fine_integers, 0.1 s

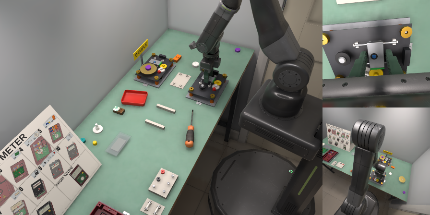R 399 -12 57, 0 0 -100, 17 -99 0, 37. Base. Camera -84 889 947, 45 -51 -73, -79 -61 -5
39892,-1212,5679,-31266,-2649,-3,3688,0,0,0

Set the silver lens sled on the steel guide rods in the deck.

39888,-1215,6004,-31262,-2652,-13,4388,-13,18,0
